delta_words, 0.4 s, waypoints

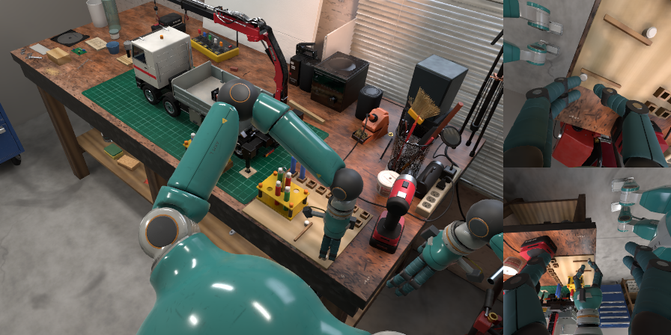R 341 746 478, -25 94 22, -67 0 -74, 110, tips 0 -64 146, 12 63 147, -12 63 147. L 203 861 611, -1 100 1, 34 0 94, 18, tips 0 18 145, 12 -17 147, -12 -17 146. Base. Camera 1735, 0 69 73, 100 0 0

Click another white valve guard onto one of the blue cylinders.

R right 0 open 1t500500500i500500500m500500500 L down 8 away 1 tipaway 0 open 1t500500500i500500500m500500500 B500500500
